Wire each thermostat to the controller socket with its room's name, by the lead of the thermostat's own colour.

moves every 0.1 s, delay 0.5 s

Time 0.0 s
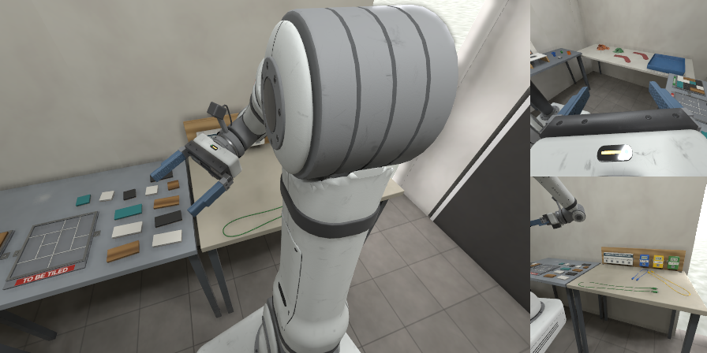C543 R457579322434523428425493566110e513516287 E469543

hold
B500500497
B500500491
B500500480
B500500467
B500500454
R501500501 B500500442
B500500430
B500499418
B500499409
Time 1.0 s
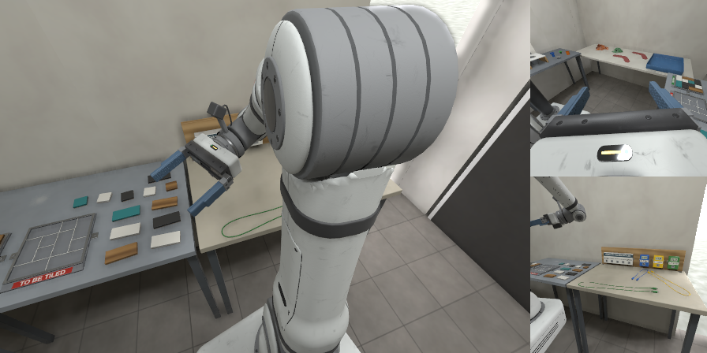C543 R457579322434523428425493566110e513516287 E469543

B500499401
B500498394
R501500502 B500499389
R500500500500501500500 B500498384
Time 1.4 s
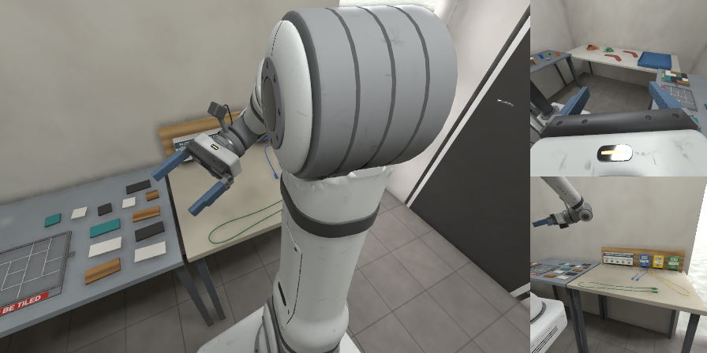C543 R457579322434523428425493566110e513516287 E469543

B501496381
B500497379
B497499380
R499499494 B499495386
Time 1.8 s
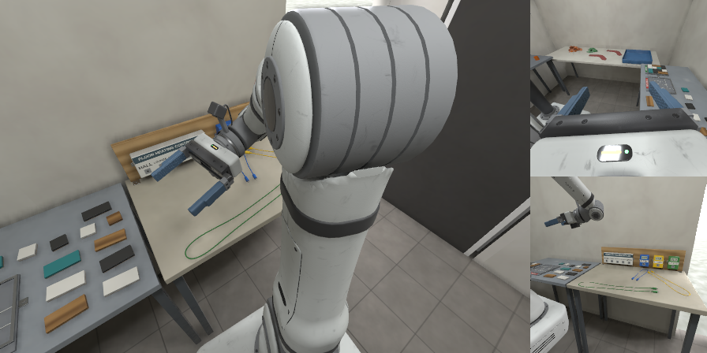C543 R457579322434523428425493566110e513516286 E469543

B501491395
B499495402
B499495404
R499499496 B502490419
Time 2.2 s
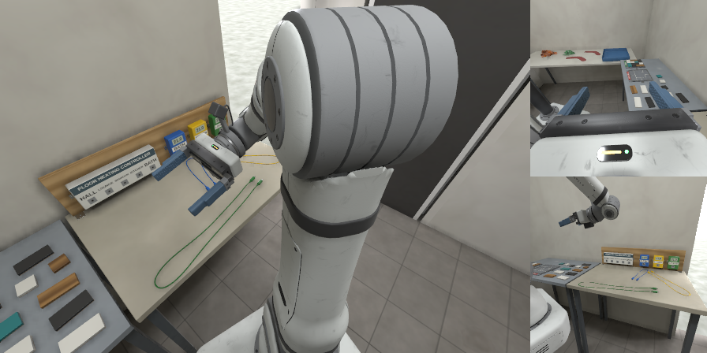C543 R457579322434523429426493567110e513516286 E469543

B500492427
B500493431
B502490444
R501501505 B501491455
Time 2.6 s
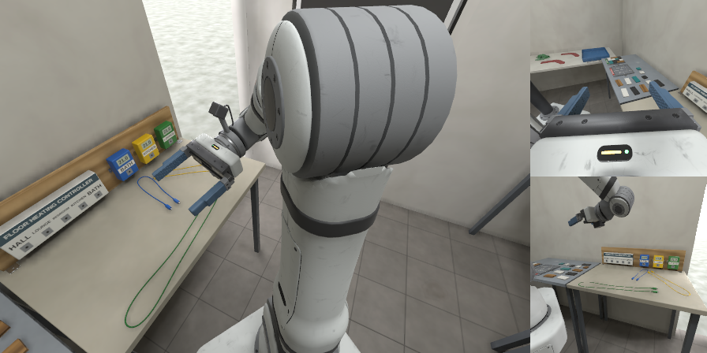C543 R457578323434523429426493567110e513515288 E469543

R500500501500499500500 B499492465
R498499494 B500491476
hold
R500501503
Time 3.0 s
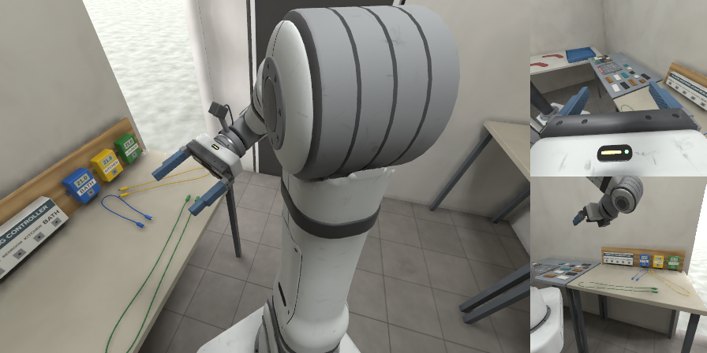C543 R457578322434523429426493567110e514515288 E469543

hold
hold
hold
hold
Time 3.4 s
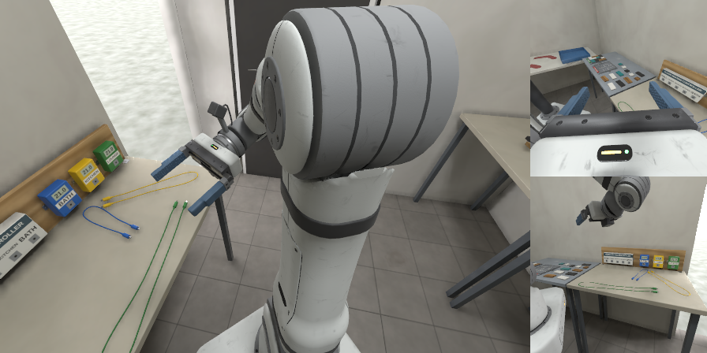C543 R457578322434523428425493566110e513516287 E469543

hold
hold
hold
hold
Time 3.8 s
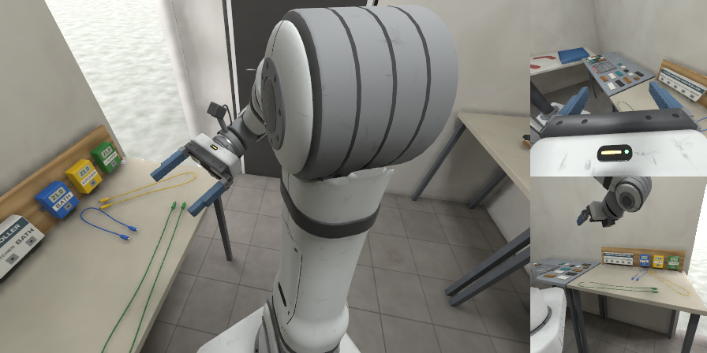C543 R457579322434523428425493566110e513516287 E469543

B500500500 E504500
E523498
E554496
E589494
E615492
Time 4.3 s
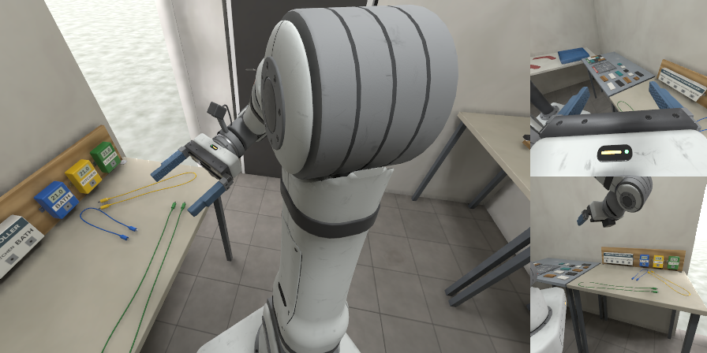C543 R457579322434523428425493566110e513516287 E469543

E627492
E620492
E596494
E561496
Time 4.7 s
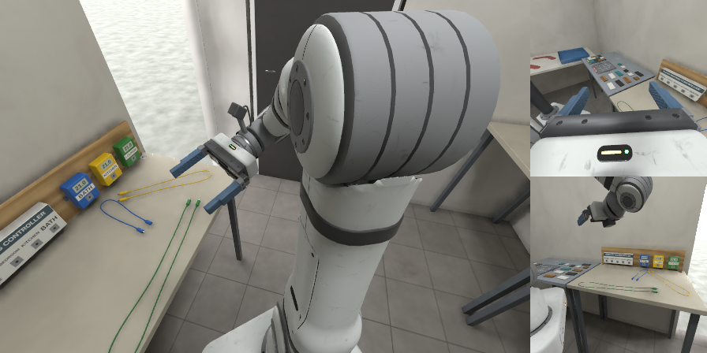C542 R468579326426523437434493575110e520516285 E476543

hold
hold
hold
hold
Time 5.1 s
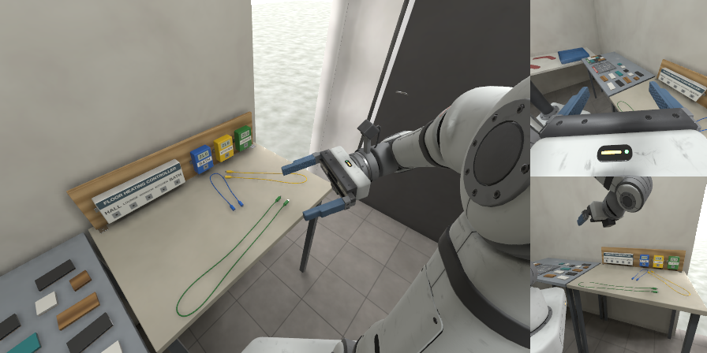C540 R520580330405523481478493597110e545516268 E505541

hold
hold
B501500501
B504500508
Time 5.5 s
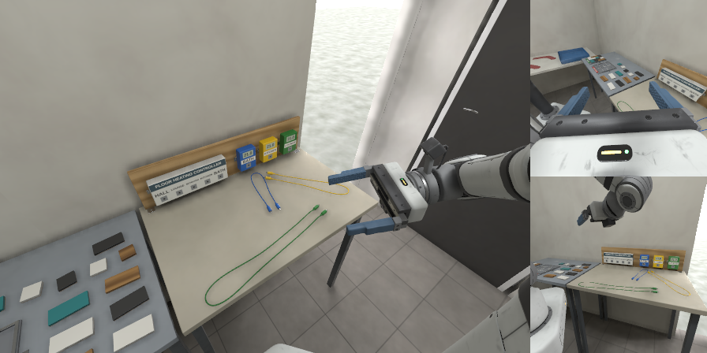C540 R535580325403523495494493600110e550517261 E514540

B512500521
R500500501 B520501540
B528502563
R499501501 B535503581
R499500499 B540504596
B543506606
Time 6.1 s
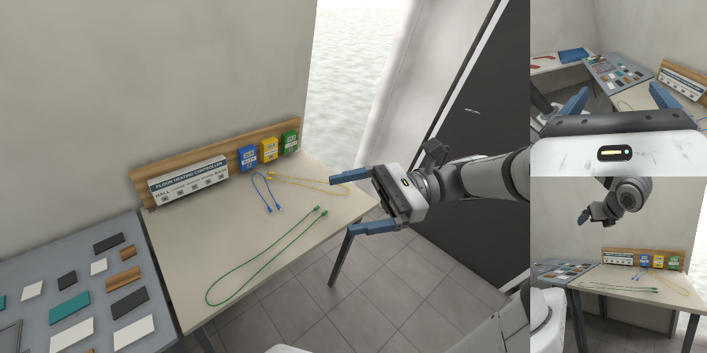C540 R535580325403523496494493600110e551517261 E514540

R499500501500499500500 B544506612
B544508612
B542510603
B536508591
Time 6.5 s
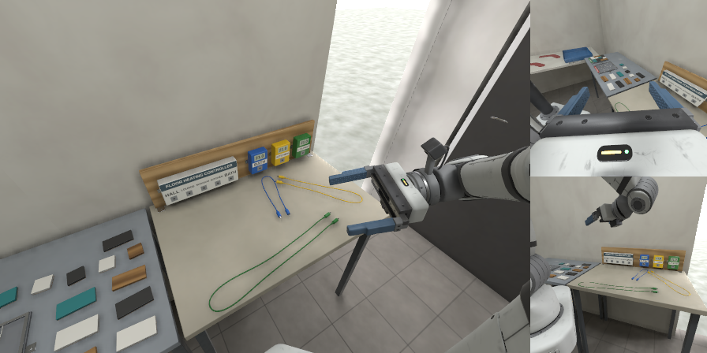C540 R535580325403523496494493600110e550517261 E514540

B529509574
B523514541
B511513517
R502499497500501500500
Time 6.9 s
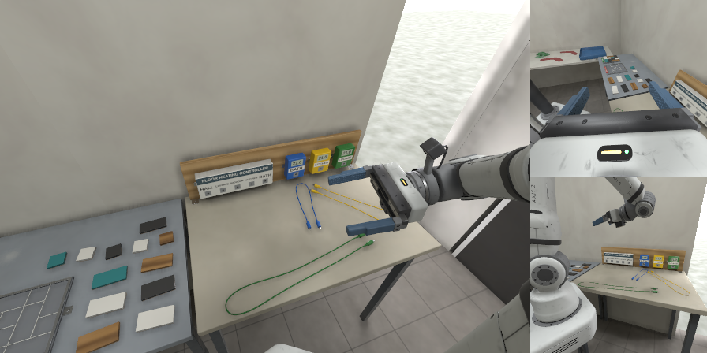C540 R535580325403523495493493599110e550517261 E514540

R503498495
hold
hold
hold
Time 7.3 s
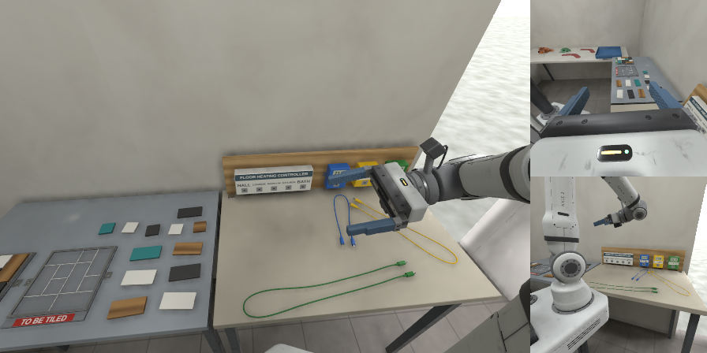C540 R535580325403523495493493600110e551517260 E514540

hold
hold
hold
hold
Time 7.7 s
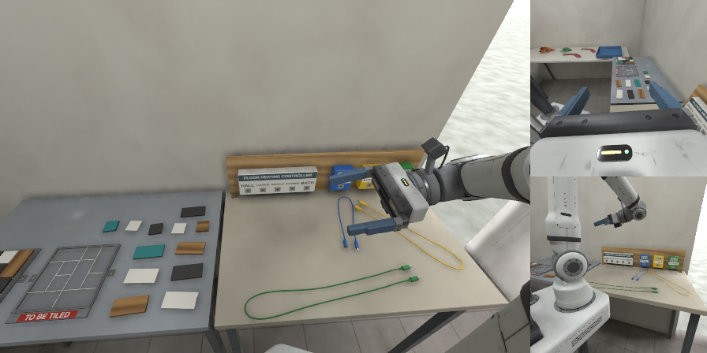C540 R535580325403523496494493600110e551517261 E514540

hold
R500501500 B500500500
R500505500e500505500
R500511502e500511500
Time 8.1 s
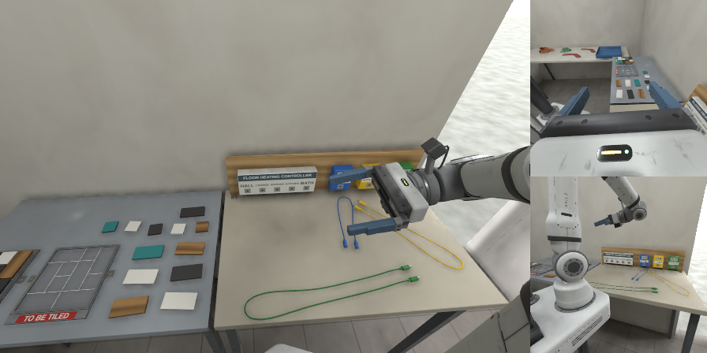C540 R535580325403523496494493600110e551517261 E514540

R500516499e500518500
R500521498e500521500
R500527501e501523502
R500527501e501522502
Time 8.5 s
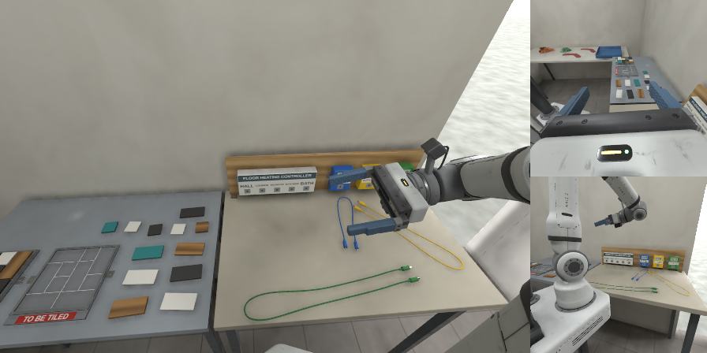C540 R535580325403523496494493600110e551517261 E514540

R500524499e501522501
R500521499e500522500
R500521500e500522500
R500522500e500522500
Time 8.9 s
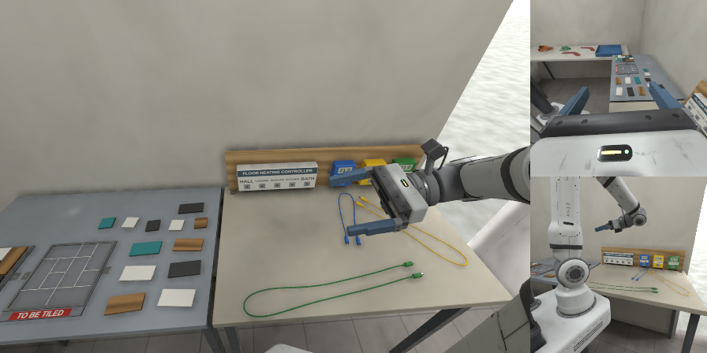C540 R535581325403523496494493600110e551515261 E514540

R500522500e500522500
R500522500e500522500
R500521500e500522500
R500521500e500522500
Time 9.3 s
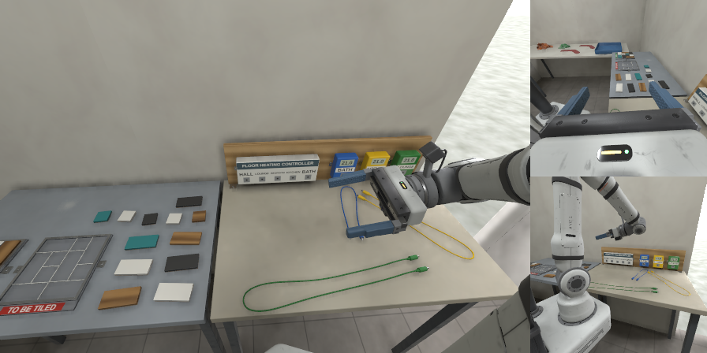C540 R535582325403523496494493600110e551516262 E514540

R500521500e500522500
R500521500e500522500
R500521500e500522500
R500521500e500522499
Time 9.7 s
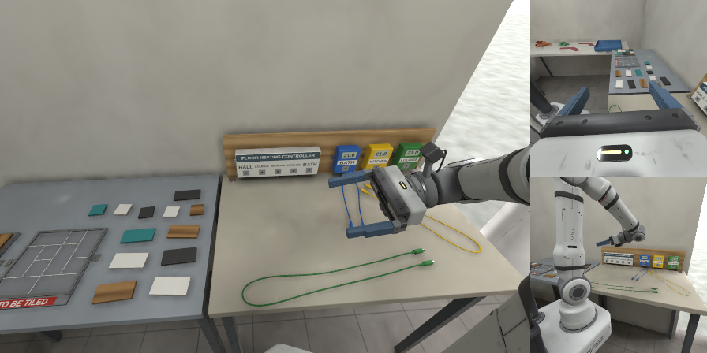C540 R535582325403523496494493600110e551516262 E514540

R500520500e499522499
R500516500e498521497
R500510500e498515497
hold
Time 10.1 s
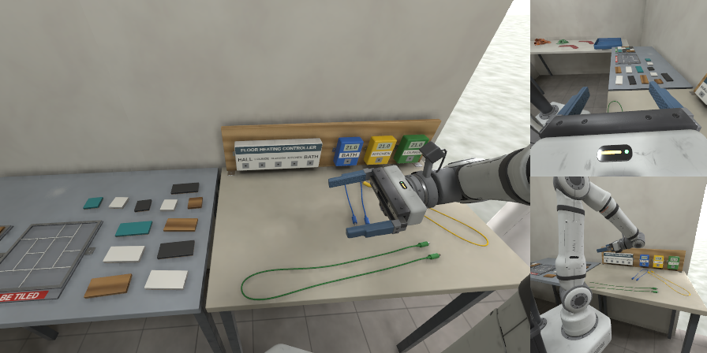C540 R535582325403523496494493600110e551516262 E514540

hold
hold
hold
R501501501
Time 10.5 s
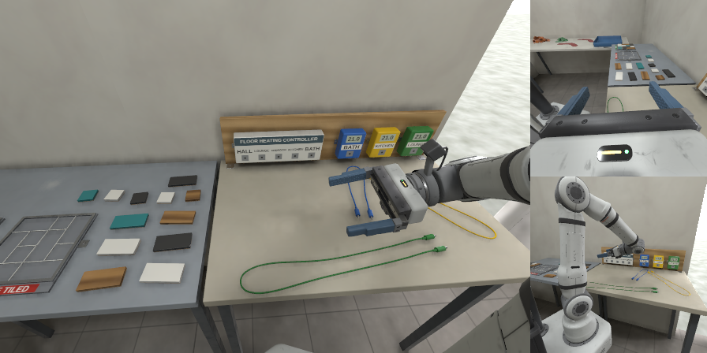C540 R535580325403523496494493600110e551516261 E514540

R504502505502500499500
R509503511505499499492
R517506520511499497500
R524509528516498496484
R530510534523496494500
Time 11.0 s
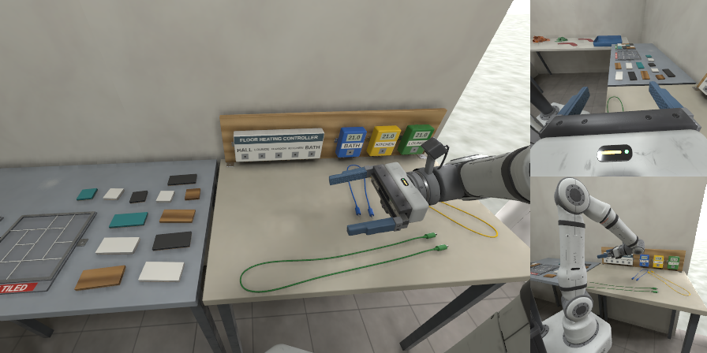C540 R535580325403523496494493600110e551517261 E514540

R533511539527495493489
R535512540529494491500
R534513539530493490488
R533513538530492490500
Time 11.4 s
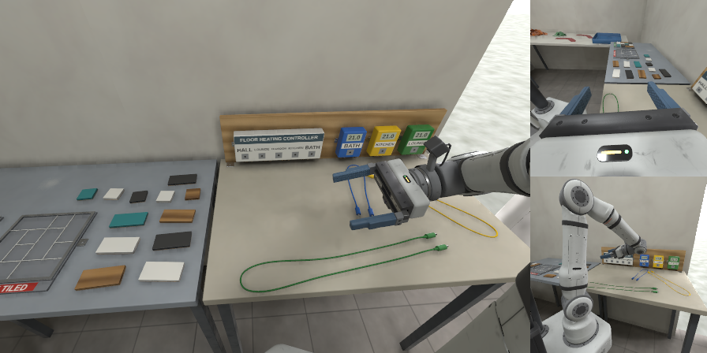C540 R539581330403526497493485599102e553517265 E514540

R533513538530491489488
R533514538529490488500
R533514537528489487489
R533514537528489487500
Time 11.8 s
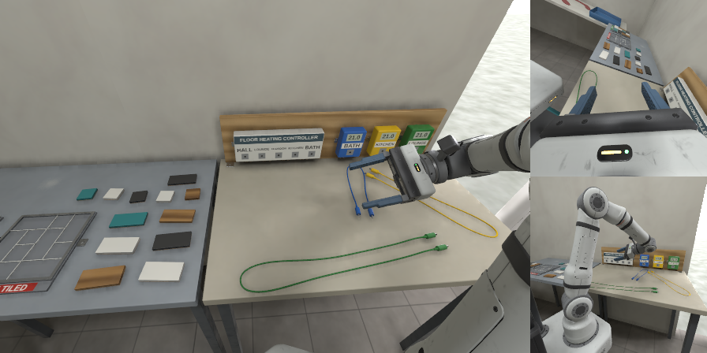C540 R552586345407536501483452586082e561520276 E514540

R533515537527488486489
R532515537527488485500
R531516537526488485491
R531516536526488485500
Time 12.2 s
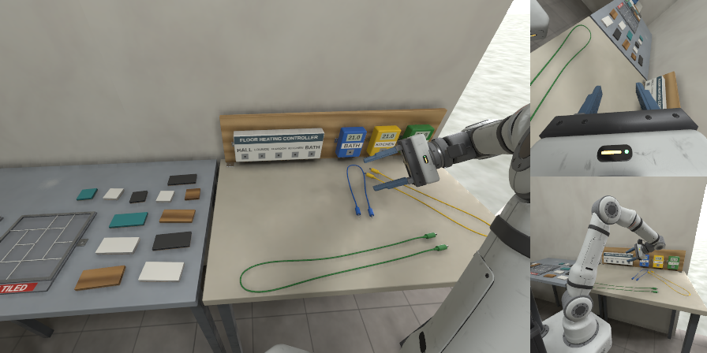C540 R566591361413548507463425555061e569525287 E514540

R531518535526487484496
R530519535525487483500
R529519535524487483500
R528521536524486482500
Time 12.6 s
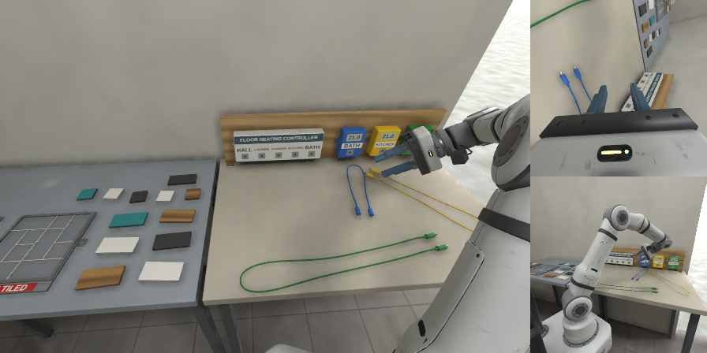C540 R580598377422561514441421516042e576532296 E514540

R527523535523485482500
R525527534522485482500
R522530532520485482500
R517531528517487484500
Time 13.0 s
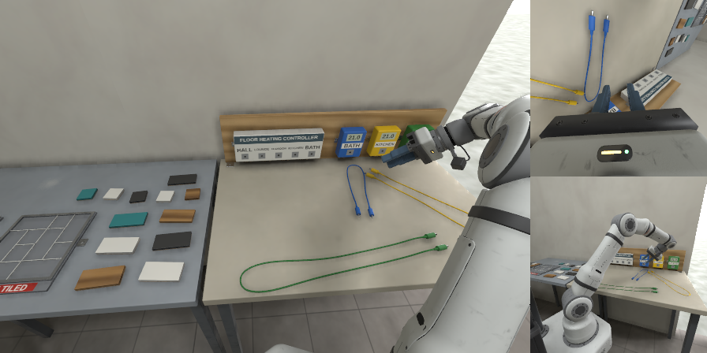C540 R593605392433570524426437476030e581538304 E514540

R512529523513490487500
R507524516509494491500
R503517509505497495500
R500508503502499498500
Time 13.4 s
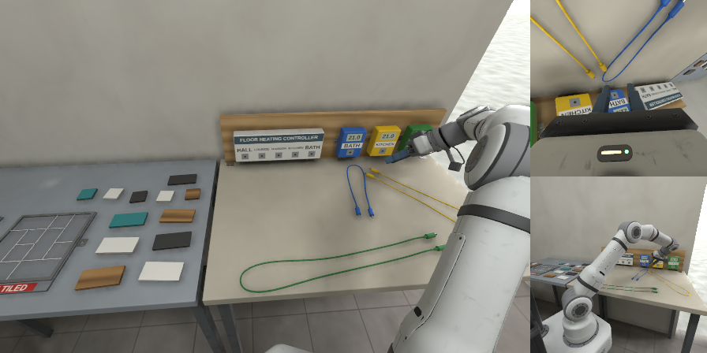C540 R605615407445576535423470443030e586546312 E514540

hold
hold
hold
R498503503
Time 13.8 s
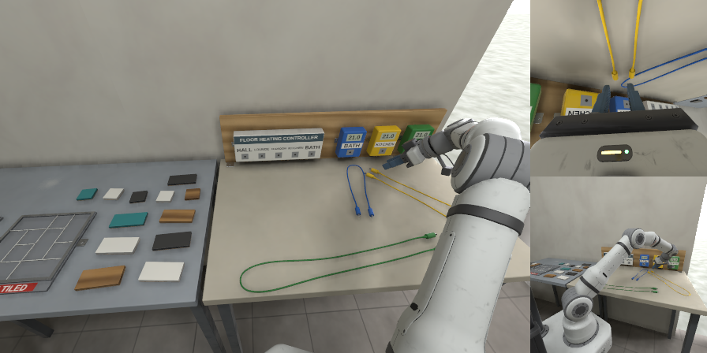C540 R610627416453578542431497428030e588553317 E514540

R496506505500501500500
R493511508
R491514509500502500500
R490514509
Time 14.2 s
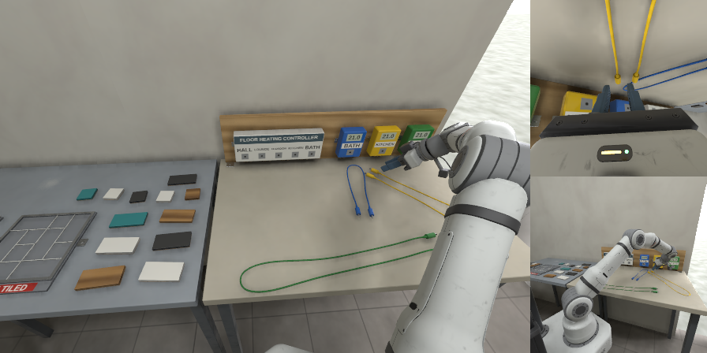C540 R610629417454578543431499427030e589554318 E514540

R492512507
R496509504
R498506503
hold
